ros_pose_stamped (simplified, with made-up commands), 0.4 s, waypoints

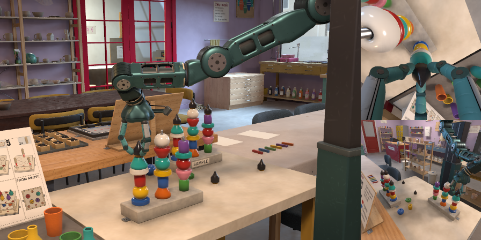R 302 482 215, 0 0 -100, -61 79 0, 27, tips 0 -21 151, 19 11 152, -19 11 151. Base. Camera -886 931 549, 88 -44 -19, -45 -89 -1
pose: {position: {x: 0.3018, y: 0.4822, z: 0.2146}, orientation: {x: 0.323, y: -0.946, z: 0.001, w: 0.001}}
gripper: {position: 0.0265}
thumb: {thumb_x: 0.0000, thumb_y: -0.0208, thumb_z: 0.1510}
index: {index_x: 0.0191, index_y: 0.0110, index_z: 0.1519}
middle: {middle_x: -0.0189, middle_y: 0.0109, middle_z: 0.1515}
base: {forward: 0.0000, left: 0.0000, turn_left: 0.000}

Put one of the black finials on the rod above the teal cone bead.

pose: {position: {x: 0.3310, y: 0.4770, z: 0.2536}, orientation: {x: 0.383, y: -0.923, z: -0.002, w: 0.029}}
gripper: {position: 0.0314}
thumb: {thumb_x: 0.0000, thumb_y: -0.0234, thumb_z: 0.1504}
index: {index_x: 0.0220, index_y: 0.0123, index_z: 0.1516}
middle: {middle_x: -0.0204, middle_y: 0.0122, middle_z: 0.1512}
